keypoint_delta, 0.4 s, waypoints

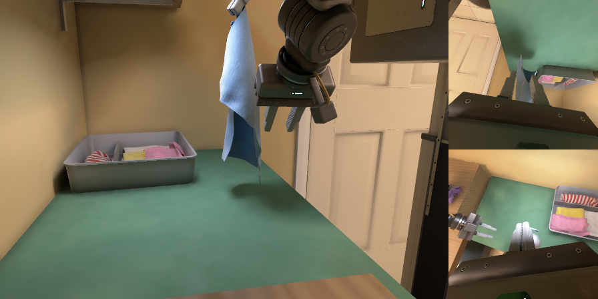R 23 -128 740, -50 78 -36, -62 -4 78, 2. L 98 92 574, -8 72 69, -100 -2 -8, 30. Base. Camera 301, 0 24 97, 100 0 0

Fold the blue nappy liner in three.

R494496503519509499519506485 L500500500 B500500500
